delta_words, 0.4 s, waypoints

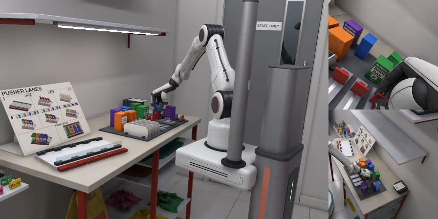R -8 433 1849, 0 100 0, -88 0 47, 0, tips 21 56 176, 34 77 178, 9 77 177, -14 57 87, -30 57 79. Base. Camera 513, 1 22 98, 100 -5 0

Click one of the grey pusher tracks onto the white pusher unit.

R up 62 near 1 cw 1 open 1t502524491i497488495m499489494r500502494l500502495
